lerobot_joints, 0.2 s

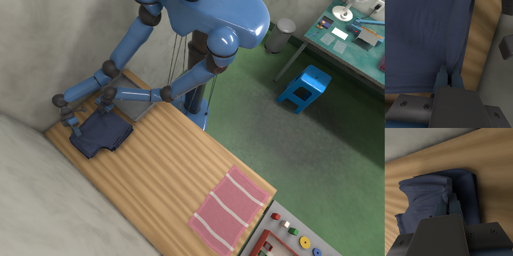R joints 12 48 42 32 -76 -17, 756 -239 58, 34 45 -83, 11 -89 -44, 9. L joints -45 35 68 -4 -71 57, 568 -249 64, 42 -32 -85, 11 -91 41, 11. Torso joints 627. Base. Camera 656 473 1178, -32 -18 -93, -64 77 8
{"right_j1.pos": 11.7, "right_j2.pos": 48.4, "right_j3.pos": 41.7, "right_j4.pos": 31.6, "right_j5.pos": -76.1, "right_j6.pos": -17.2, "right_grip.pos": 9, "left_j1.pos": -45.0, "left_j2.pos": 35.2, "left_j3.pos": 68.0, "left_j4.pos": -4.2, "left_j5.pos": -71.3, "left_j6.pos": 57.1, "left_grip.pos": 12, "t1.pos": 627.2, "forward.pos": 0.0, "left.pos": 0.0, "turn_left.pos": 0.0}

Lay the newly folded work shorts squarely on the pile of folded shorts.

{"right_j1.pos": 11.8, "right_j2.pos": 48.5, "right_j3.pos": 41.2, "right_j4.pos": 31.4, "right_j5.pos": -75.7, "right_j6.pos": -17.5, "right_grip.pos": 6, "left_j1.pos": -45.0, "left_j2.pos": 35.4, "left_j3.pos": 67.5, "left_j4.pos": -4.0, "left_j5.pos": -70.8, "left_j6.pos": 57.1, "left_grip.pos": 7, "t1.pos": 626.9, "forward.pos": 0.0, "left.pos": -0.2, "turn_left.pos": 0.0}
